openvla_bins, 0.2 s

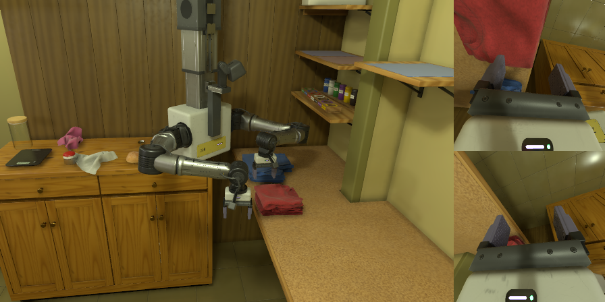R 40 239 1276, -2 92 39, -100 -3 3, 81. L 176 112 1581, -2 92 39, -99 3 -13, 80. Base. Camera 891, 2 -92 -39

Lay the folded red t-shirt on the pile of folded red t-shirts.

128 128 128 128 128 128 219 128 128 128 128 128 128 217 103 96 128
